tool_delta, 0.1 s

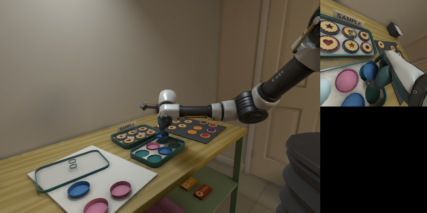R 0 357 809, 0 100 0, -11 0 99, 40, tips 15 9 124, 15 84 125, 6 44 68, -10 41 61, -21 40 55. Base. Camera 411, -1 26 97, 100 3 0

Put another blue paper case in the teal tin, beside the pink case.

R501500516500500500485t500505500i500496500m500500500r500500500l501499500 B500500500
